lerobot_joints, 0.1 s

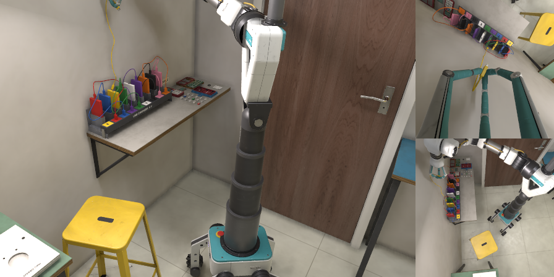R joints 118 62 -86 93 90 -113 -24, 569 -481 1407, 21 -16 -97, 60 80 -1, 3, tips 0 -12 199, 4 4 199, -5 3 198. Torso joints 512. Base. Camera 324 1204 1737, -10 -85 -52, -100 9 4
{"j1.pos": 117.9, "j2.pos": 61.8, "j3.pos": -85.6, "j4.pos": 93.2, "j5.pos": 90.0, "j6.pos": -112.6, "j7.pos": -24.3, "grip.pos": 2, "thumb_x.pos": 0.0, "thumb_y.pos": -12.0, "thumb_z.pos": 199.0, "index_x.pos": 4.5, "index_y.pos": 3.5, "index_z.pos": 198.5, "middle_x.pos": -5.1, "middle_y.pos": 3.4, "middle_z.pos": 198.1, "t1.pos": 512.3, "forward.pos": 0.0, "left.pos": 0.0, "turn_left.pos": 0.0}

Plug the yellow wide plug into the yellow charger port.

{"j1.pos": 123.7, "j2.pos": 59.1, "j3.pos": -90.0, "j4.pos": 89.1, "j5.pos": 92.1, "j6.pos": -113.3, "j7.pos": -25.7, "grip.pos": 9, "thumb_x.pos": 0.0, "thumb_y.pos": 11.7, "thumb_z.pos": 189.6, "index_x.pos": -6.4, "index_y.pos": -14.2, "index_z.pos": 191.2, "middle_x.pos": 4.1, "middle_y.pos": -14.3, "middle_z.pos": 191.1, "t1.pos": 512.6, "forward.pos": 0.2, "left.pos": 0.0, "turn_left.pos": 0.0}
